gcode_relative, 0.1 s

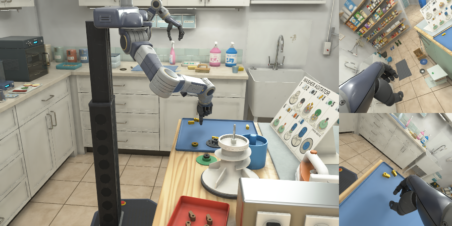R 396 -116 56, 0 0 -100, 11 99 0, 9, tips 15 30 124, 15 64 125, 6 44 74, -10 40 66, -21 39 59. L 282 421 406, 0 0 -100, -100 0 0, 40, tips 15 -19 124, 21 -74 125, 4 -75 125, -12 -75 122, -27 -77 109. Base. Camera 211 -1601 635, 2 94 -34, 100 -2 0

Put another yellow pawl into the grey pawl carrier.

T1 G91 G1 X-8.2 Y22.5 Z-1.0 A-0.1 B0.0 C3.7 S9.0
T2 G91 G1 X0.0 Y0.0 Z0.0 A0.0 B0.0 C0.0 S40.2
